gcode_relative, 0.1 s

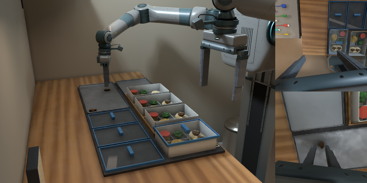R 623 -459 899, 0 0 -100, 42 91 0, 34. L 552 347 1115, 0 0 -100, 0 -100 0, 128. Base. Camera 1098 928 1399, -40 -84 -35, -90 44 -2

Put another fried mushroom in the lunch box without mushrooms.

T1 G91 G1 X0.1 Y0.5 Z-8.0
